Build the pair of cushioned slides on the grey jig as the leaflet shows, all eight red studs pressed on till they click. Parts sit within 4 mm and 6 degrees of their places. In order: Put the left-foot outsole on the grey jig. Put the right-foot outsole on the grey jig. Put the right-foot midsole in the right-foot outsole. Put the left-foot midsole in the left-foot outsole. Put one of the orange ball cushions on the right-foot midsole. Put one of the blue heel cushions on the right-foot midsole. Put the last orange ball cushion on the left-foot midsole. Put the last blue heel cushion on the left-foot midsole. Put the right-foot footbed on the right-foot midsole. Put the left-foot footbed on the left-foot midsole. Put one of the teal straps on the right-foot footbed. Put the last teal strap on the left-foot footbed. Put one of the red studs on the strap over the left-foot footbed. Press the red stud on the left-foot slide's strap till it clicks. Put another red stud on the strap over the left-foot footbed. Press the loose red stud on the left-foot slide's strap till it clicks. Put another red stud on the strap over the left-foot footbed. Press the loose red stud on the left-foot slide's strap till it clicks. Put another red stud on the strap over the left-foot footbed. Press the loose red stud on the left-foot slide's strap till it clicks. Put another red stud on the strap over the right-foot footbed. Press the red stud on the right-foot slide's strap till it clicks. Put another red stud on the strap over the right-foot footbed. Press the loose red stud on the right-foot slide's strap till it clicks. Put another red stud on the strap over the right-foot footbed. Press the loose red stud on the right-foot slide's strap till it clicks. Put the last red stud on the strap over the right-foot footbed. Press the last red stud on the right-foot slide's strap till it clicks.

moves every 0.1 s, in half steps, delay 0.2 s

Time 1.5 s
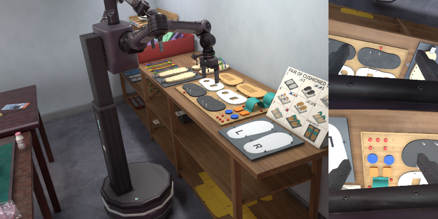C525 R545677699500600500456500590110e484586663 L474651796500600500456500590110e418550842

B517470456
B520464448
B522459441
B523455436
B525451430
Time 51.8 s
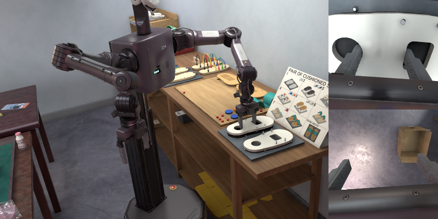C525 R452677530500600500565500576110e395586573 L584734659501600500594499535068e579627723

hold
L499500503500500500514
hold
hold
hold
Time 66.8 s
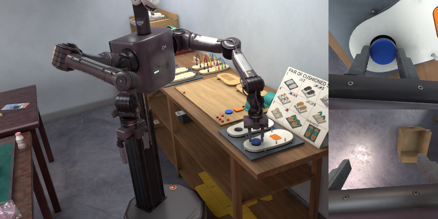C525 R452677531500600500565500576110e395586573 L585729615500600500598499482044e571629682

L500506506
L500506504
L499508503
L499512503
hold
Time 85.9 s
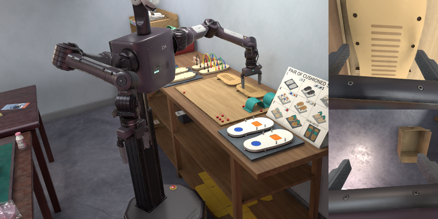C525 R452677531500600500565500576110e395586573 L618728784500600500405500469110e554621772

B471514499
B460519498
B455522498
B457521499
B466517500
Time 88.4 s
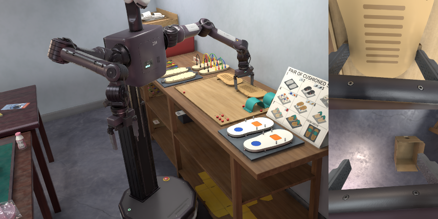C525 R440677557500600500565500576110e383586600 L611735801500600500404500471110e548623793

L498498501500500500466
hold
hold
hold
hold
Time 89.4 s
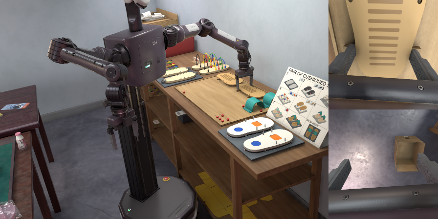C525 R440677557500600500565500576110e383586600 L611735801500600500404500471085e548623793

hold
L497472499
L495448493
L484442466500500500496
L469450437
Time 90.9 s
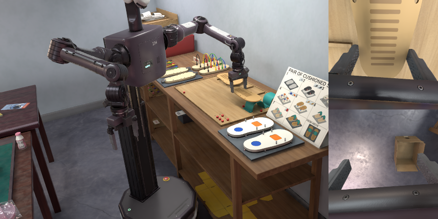C525 R440677557500600500565500576110e383586600 L590719745501600500407501464079e546620795

L466500377498470496500e561502423
L468500377498468494500e558500415
L469502379498466494500e552508407
L471502378498464494500e548512396
L474504379498466494500e540512384
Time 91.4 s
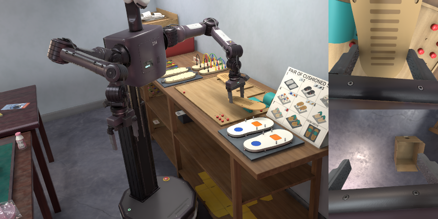C525 R440677557500600500565500576110e383586600 L580719711505600500420504440079e561622774

L475506378498468496500
L479506377500468496500
L479508377500470496500
L480510378500474496500
L480512385498478496500
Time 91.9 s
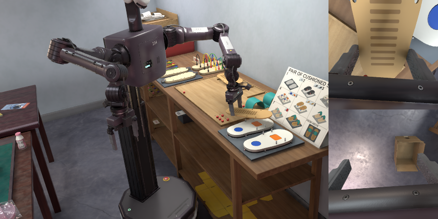C525 R440677557500600500565500576110e382586600 L574721676509600502443507418079e568626740

L486514408498484496500
L492514438499492498500
L495510472
L498502496497500499500
hold
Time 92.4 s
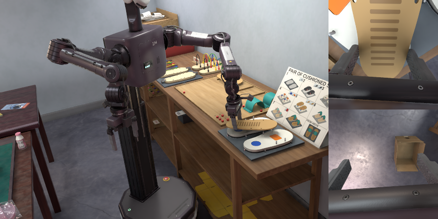C525 R439678557500600500565500576110e382586600 L570725650511599504456509411079e563630717

L502498504
L500498500500500500500
L498498501 B507497501
B518491501
B529485502
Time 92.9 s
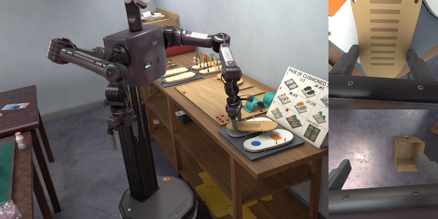C525 R440677557500600500565500576110e383586599 L570725650512599503456508410079e563630717

B535482502
B536482502
B530485502
B519491502
B507497501
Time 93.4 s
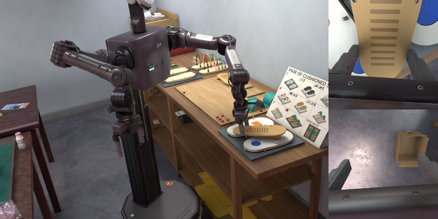C525 R449678538500600501564500576110e391586581 L578726633511599504457508410079e571630699

hold
hold
hold
hold
hold
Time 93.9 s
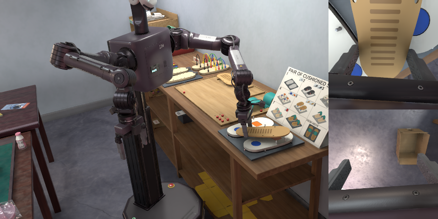C525 R449677538500600500564500577110e392586579 L579724633512599503457508410079e572630699

hold
hold
hold
hold
L502518506
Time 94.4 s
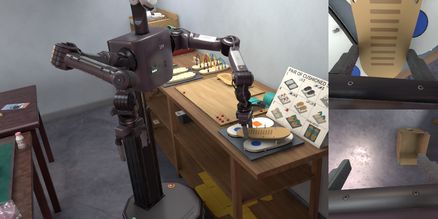C525 R450677536500600500564500577110e392586579 L580725631512599503457508410079e572630698

L506534509501500497524
L504524509
L500506506
hold
hold
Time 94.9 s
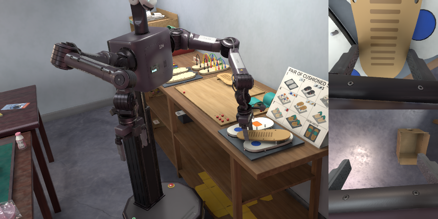C525 R450678536500600500564500577110e392586579 L580730632513599504457509410080e571632698

hold
hold
hold
L500498500498496501500
L501498482497478499500
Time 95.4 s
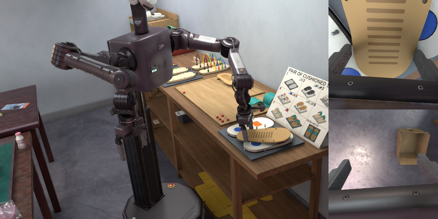C525 R450677536500600500564500577110e392586579 L580730633513599504457509410103e571633698

L505500464495458498500
L507500454493448499500
L513500456493446499500
L517498463494450496500
L518498471494456496500
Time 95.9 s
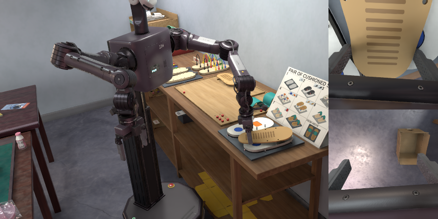C525 R450677536500600500564500577110e392586579 L582730624512599504488505401103e567635689

L511498485496472500500
hold
hold
hold
hold
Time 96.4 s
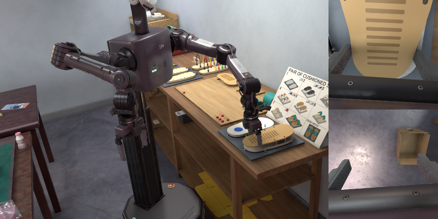C525 R450677536500600500564500577110e392586579 L585730619512599504516502401103e564636684

hold
L500498504
L500498506
hold
hold
hold
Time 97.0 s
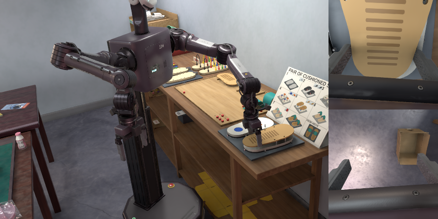C525 R450677536500600500564500577110e392586579 L585730619512599504515502401103e564636685

L503498490497484499500
L505500481497470497500
L501500487497478499500
hold
hold
L500498504
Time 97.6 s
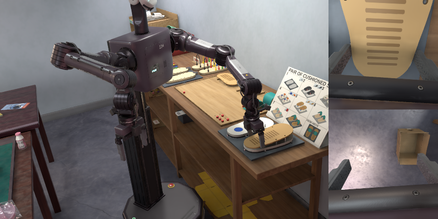C525 R450678536500600500564500577110e392586579 L586730616513599505529501404103e562637681

hold
hold
L499498503499500498507
hold
hold
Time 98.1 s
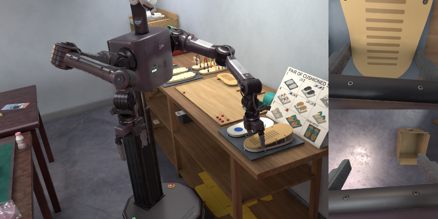C525 R450677536500600500564500577110e392586579 L586730616513599504529500404103e562637681

hold
hold
hold
L499488503
L499470503
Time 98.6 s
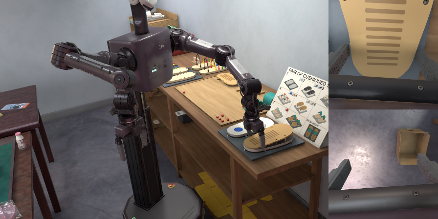C525 R450677536500600500564500577110e392586579 L586730616513599504529500404110e562637681

L500466504
hold
hold
hold
hold
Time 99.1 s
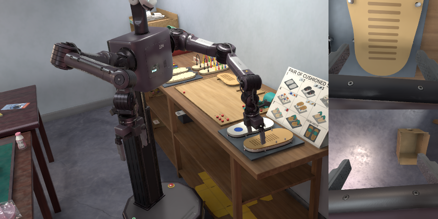C525 R450677536500600500564500577110e392586579 L586725616513599504529500404110e563635682

L499462503
L499428503e510450498
L499420503e509434496
L498430505e505442496
L498458505e500466496
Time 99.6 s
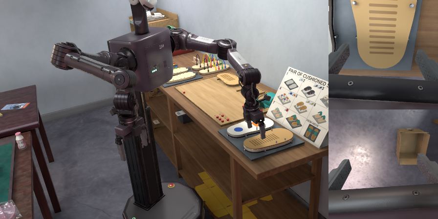C525 R450677536500600500564500577110e392586579 L586711616514599504529500404110e566626683

hold
hold
hold
hold
L499498503 B495504504
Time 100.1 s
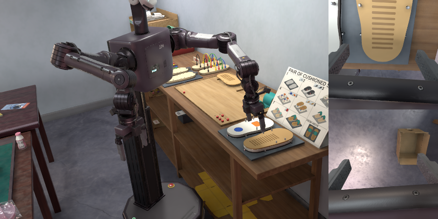C525 R450677536500600500564500577110e392586579 L586708616513599504529500404110e566621683

B487511511
B477518520
B469524527
B461530533
B455535538
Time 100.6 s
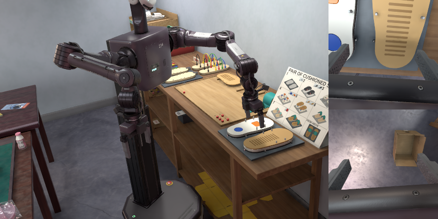C525 R457677550500600500559500581110e395586587 L588708639513599505536500407110e564621702

B451537541
B449538543
B449538543
B451537542
B454534540
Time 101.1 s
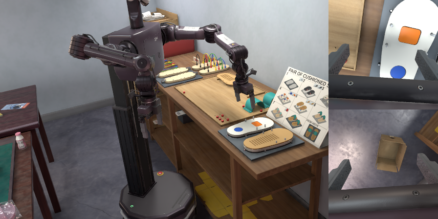C525 R469677583500600500547500588110e404586612 L585708689512599507549500413110e552621751

B459530535
B466526529
B474521523
B482514516
B492506507
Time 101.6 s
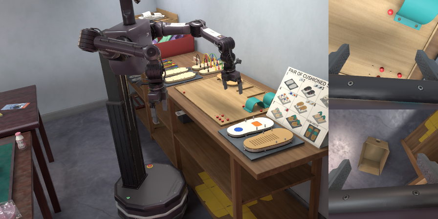C525 R476677612500600500535500594110e408586632 L578708732511599508560500420110e537622788

hold
hold
hold
hold
hold
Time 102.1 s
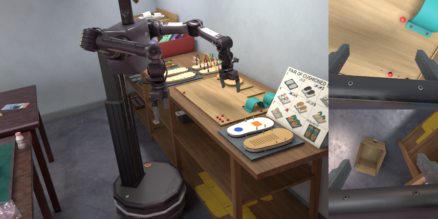C525 R477678613500600501534500594110e408586634 L577709734511599509560500420110e535622791

hold
hold
hold
hold
Re508496500 L499490534500512500500e505482532
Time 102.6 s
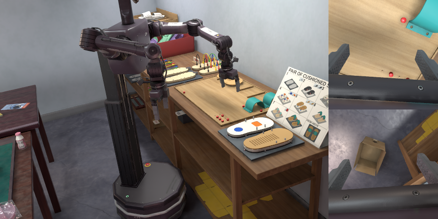C525 R477677614500600500534500594110e408586634 L577708735511599508561500420110e535621792

Re508498500 L502482572498526500500e510458570
L503482606498536502500e505444594
L502490628498544504500e495454610
L502494634498548506500e486470615
L502498634498550504500e476482613
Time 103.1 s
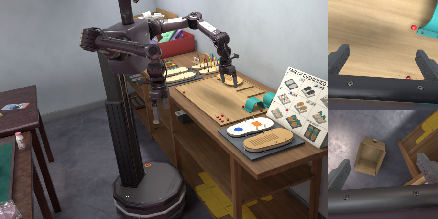C525 R477677614500600500534500594110e408586634 L578705756512599505538500407110e536611813

L504498632498550504500e467496609
L504500634500548504500
L504502634500548504500
L502504634502550504500
L502508634502550504500
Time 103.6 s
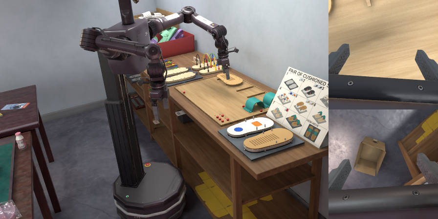C525 R477677614500600500534500594110e408586634 L579705792508600499492500400110e526609843

L504508632502550504500
L504510632502550502500
L502512632502550502500
L502516634502550504500e477520527
L502518632502548504500e485522518
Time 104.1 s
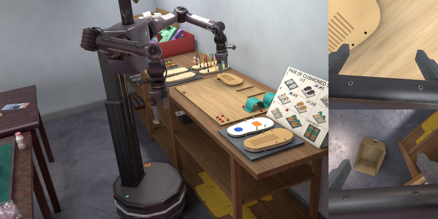C525 R477677614500600500534500594110e408586634 L581709832504600497443500418110e514611859

L502524632504548502500e494520506
L504530628504548502500e508520496
L504540622504546502500e519526483
L503550610504542500500
L500556574504530500500
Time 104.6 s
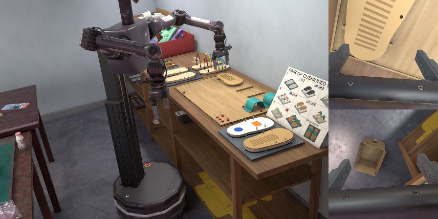C525 R477677614500600500534500594110e408586634 L582717865500600498415499447110e513618860

L499552538502516500500
L498530512
hold
hold
hold
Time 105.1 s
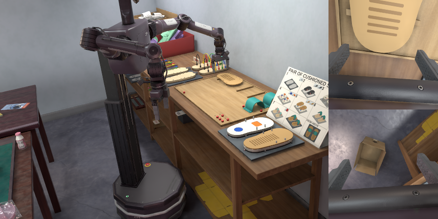C525 R477677614500600500534500594110e408586634 L582727876500600500408500460110e517623856

hold
hold
hold
L498498496
hold
hold
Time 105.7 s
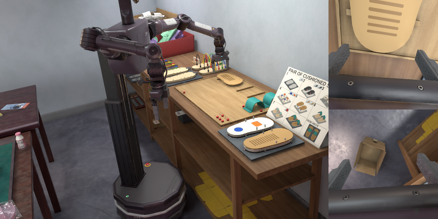C525 R477677614500600500534500594110e408586634 L582727876500600500409500459110e517623856

hold
L506516496500502500500
L514534492
L514536486500502500500
L509528482500502498500
